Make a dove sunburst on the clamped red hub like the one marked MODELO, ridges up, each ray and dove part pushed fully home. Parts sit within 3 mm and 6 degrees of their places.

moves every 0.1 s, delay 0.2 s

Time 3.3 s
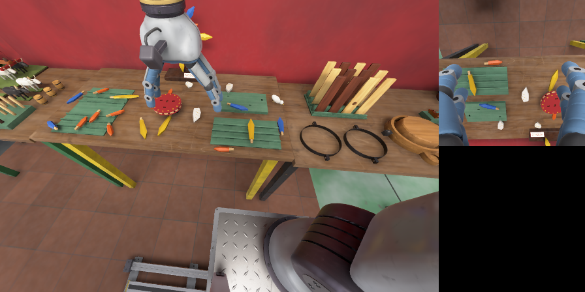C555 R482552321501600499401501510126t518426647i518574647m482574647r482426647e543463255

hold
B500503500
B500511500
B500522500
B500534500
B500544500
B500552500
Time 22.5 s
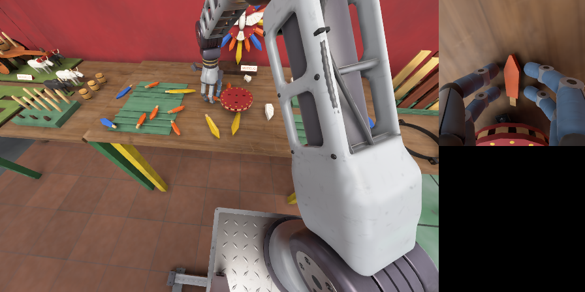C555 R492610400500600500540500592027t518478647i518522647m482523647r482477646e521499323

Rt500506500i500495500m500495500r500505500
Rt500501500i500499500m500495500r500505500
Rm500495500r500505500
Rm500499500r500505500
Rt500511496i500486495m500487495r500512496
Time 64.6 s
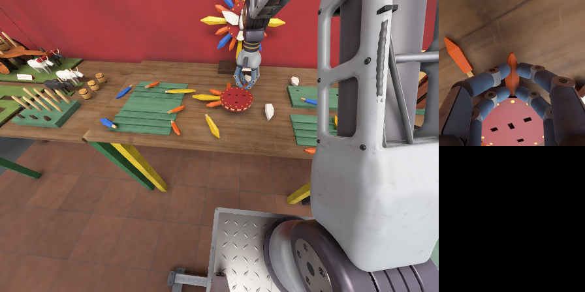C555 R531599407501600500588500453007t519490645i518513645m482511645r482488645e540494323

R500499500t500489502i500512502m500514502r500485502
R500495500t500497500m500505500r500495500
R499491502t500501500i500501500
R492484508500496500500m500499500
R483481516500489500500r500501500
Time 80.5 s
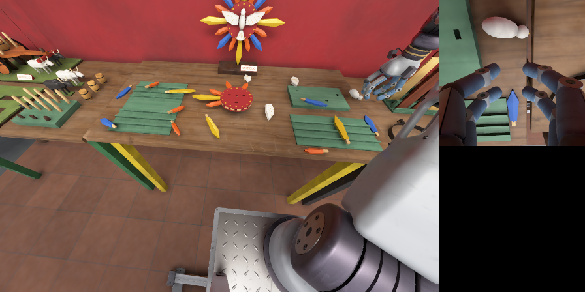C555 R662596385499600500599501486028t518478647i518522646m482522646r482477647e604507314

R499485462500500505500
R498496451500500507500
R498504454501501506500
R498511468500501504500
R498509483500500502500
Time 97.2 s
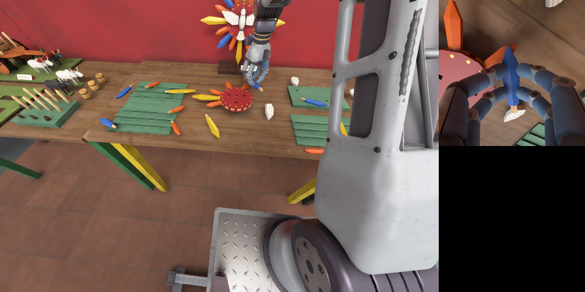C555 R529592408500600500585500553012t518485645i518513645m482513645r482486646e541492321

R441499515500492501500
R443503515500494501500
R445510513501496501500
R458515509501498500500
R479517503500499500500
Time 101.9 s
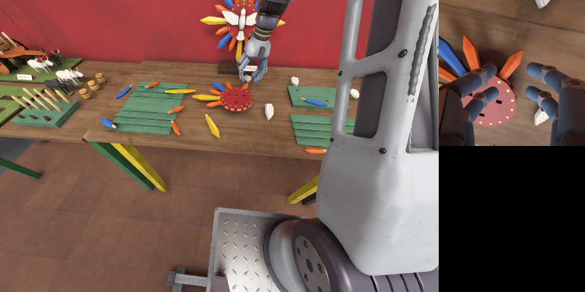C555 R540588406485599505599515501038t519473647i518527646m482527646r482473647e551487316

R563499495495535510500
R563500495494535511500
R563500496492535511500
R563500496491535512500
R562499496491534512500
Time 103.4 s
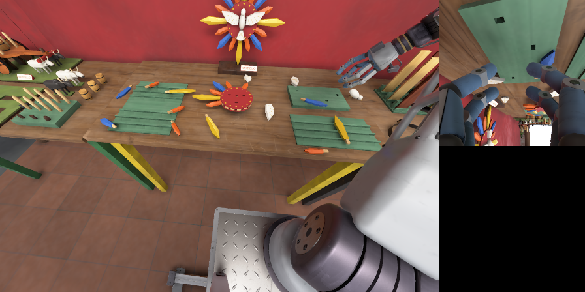C555 R638588399447583518468501405038t519473647i518527646m482527646r482473647e612520318

R505503500500500500500
R500500501
hold
B500499500
B500490500
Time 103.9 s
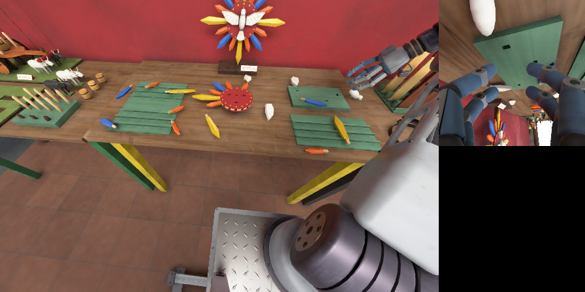C555 R644590400447583518466499406038t519473647i518527646m482527646r482473647e615525319

B500475500
B501460500
B501451500
B500451500
B500460500
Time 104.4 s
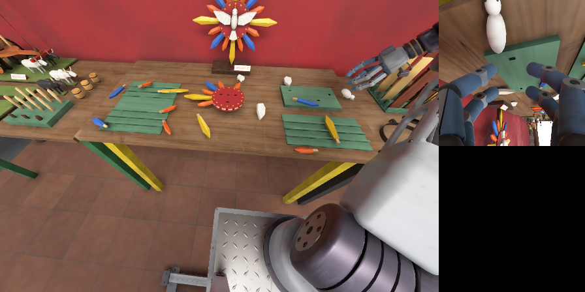C555 R644590400447583518466499406038t519473647i518527646m482527646r482473647e612525320

B500475501
hold
hold
hold
hold
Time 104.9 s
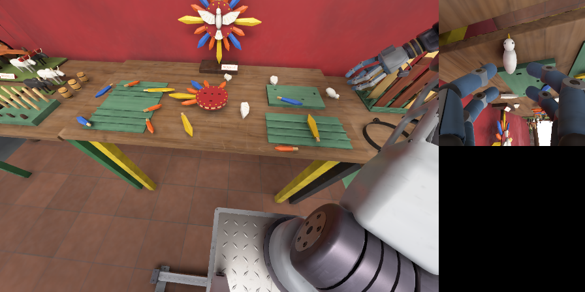C555 R644590400447583518466499406038t519473647i518527646m482527646r482473647e615525319

hold
hold
R494513503t500502500i500498500m500498500r500502500
R488527507t500504499i500495499m500495499r500506499
R483536509t500501500i500499500m500499500r500501500
R483535508
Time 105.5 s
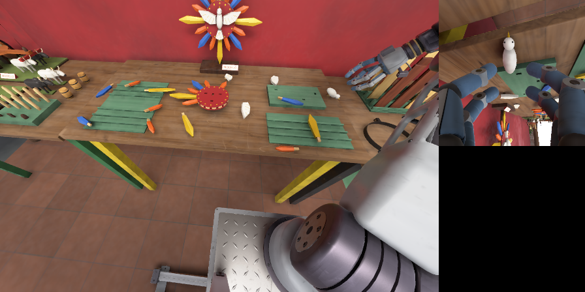C555 R643594400447583519466499406036t519474647i518526646m482527646r482474647e614525320

R487526506m500501501
R492513503500500500500r500499500
R496504501
hold
hold
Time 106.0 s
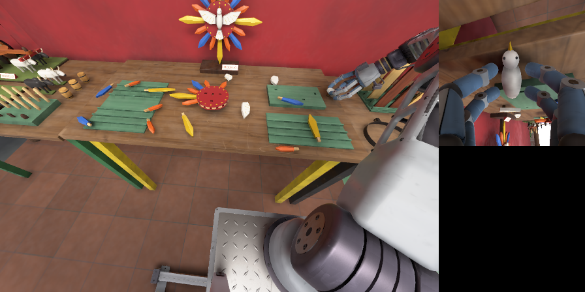C555 R636607404446582518466499406035t519475647i518525646m482526647r482474646e612527323

R500500500t500502500i500499500m500498500r500501500
Rt500505500i500495500m500494500r500505500
Rt500505500
Rt500505500i500496500m500494500r500505500
Rt500505500i500496500m500495500r500505500
Ri500496500r500505500
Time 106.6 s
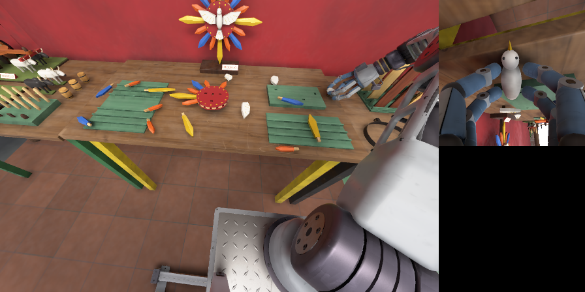C555 R636607404447583518466499406025t519480647i518521646m482520647r482479646e612527323

Ri500496500
Rt500507497i500490496m500488495r500510496
R500499500t500514494i500481492m500478490r500520491
R500495500t500514494i500481492m500478490r500520491
R500489500t500512495i500484494m500481492r500517493
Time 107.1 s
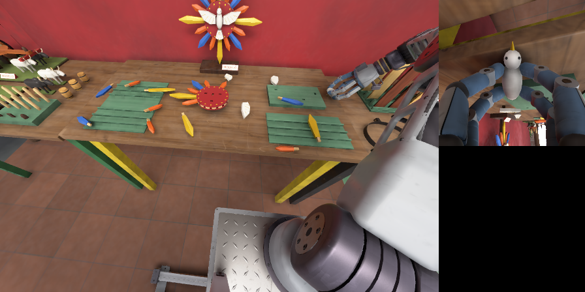C555 R636606404447583518466499406015t519485646i518516645m482516646r482483646e612527323

R498475500500499500500t500511496i500485495m500482493r500516494
R496465500t500510496i500486495m500483493r500515494
R497474500500499499500m500484494
Rt500509496i500487495r500514495
Ri500488495m500485494r500513495
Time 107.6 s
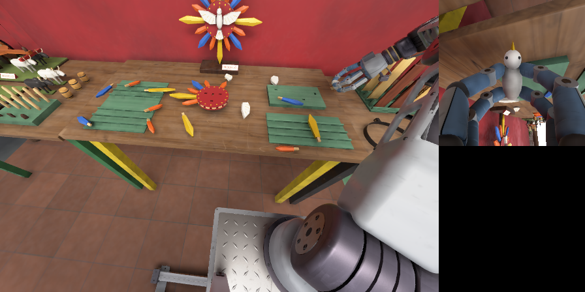C555 R635595404447583518467499406015t519485646i518516646m482516646r482483646e610522322

hold
R497498499501499500500
R478490498503495498500
R457483496505490494500
R444485495507485491500i500487495m500484494r500515495
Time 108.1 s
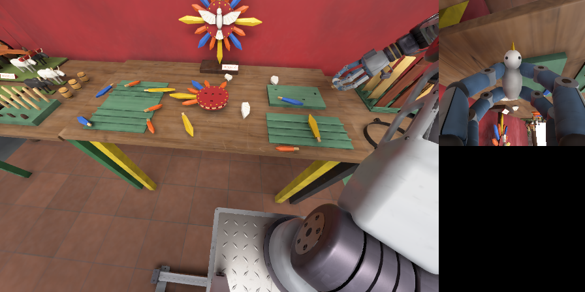C555 R629592403448584518472503404015t519485646i518517646m482516646r482483646e607518321

R441493494508481489500
R440496495508479489500
R440497495508478489500
R440498495507478489500
R440497494507478489500
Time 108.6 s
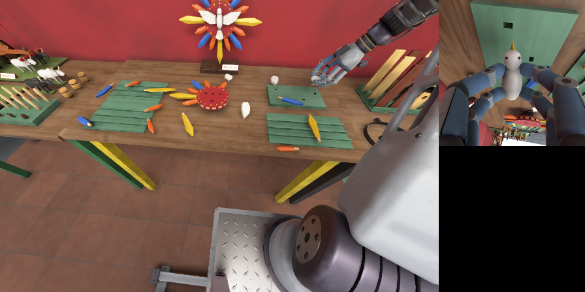C555 R597589400459590514510519402015t519485646i518517646m482516646r482483646e586495315

R440497495506477489500
R440497495505477490500
R439497495504477490500
R440497494504477490500i500488495m500485494r500514494
R440497495504476491500
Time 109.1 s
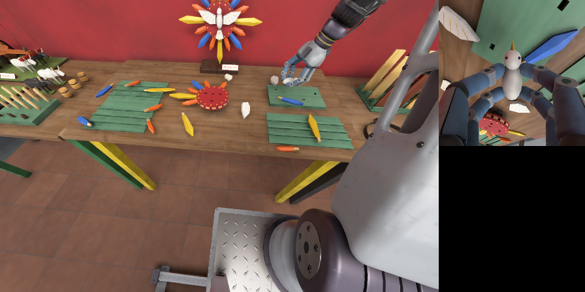C555 R566588397473596509553522418015t519485646i518517646m482516646r482483646e565484310

R440497495503476491500
R439497495502477491500
R439498494501476491500i500486495m500484494r500515494
R440498494501476492500
R440498495500476492500t499510496
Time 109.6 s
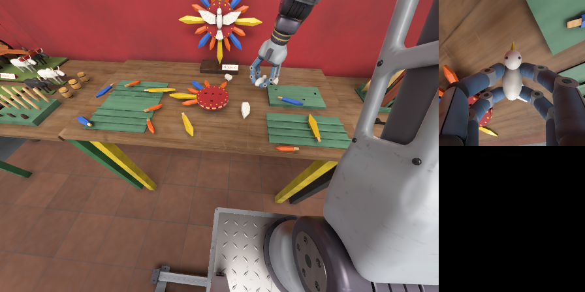C555 R537587395486599505584514447015t519485646i518517645m482516646r482483646e548481308

R440498495499477493500
R440498494499479493500
R441499494499483495500
R444502495499488497500
R461506497500494499500
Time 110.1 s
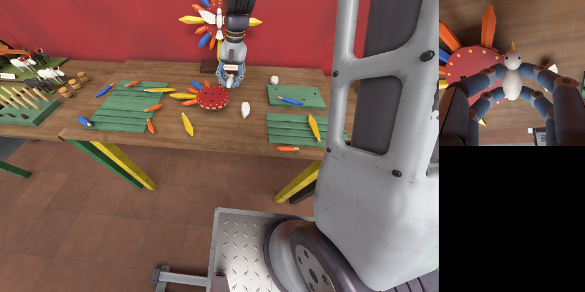C555 R505586392498600500599502484015t518485646i518517646m482516646r482483646e531484309

R479508498500498500500
R492506499
R495504499
hold
hold
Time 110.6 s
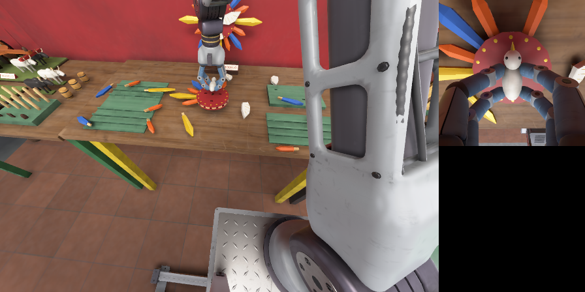C555 R493589390500600500599500490015t518485646i518517646m482516646r482483646e525486310

hold
R501503500500499498500
R501506499500498497500
R500507499501498496500
R500506499501498496500
R500506500t500509497i500487495r500514495
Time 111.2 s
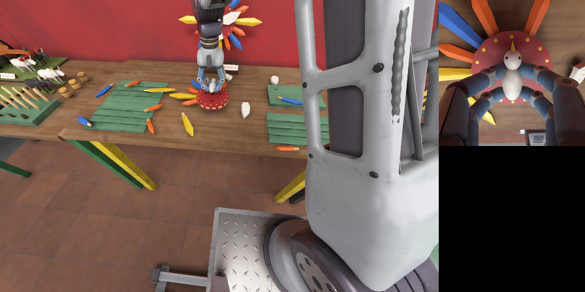C555 R494591390503600501600497492015t518485646i518517646m482516646r482483646e523487311

R500506500
R500507500
R500509500
R500510500t500508497i500488496m500486495r500513495
R500509499i500489496r500512495
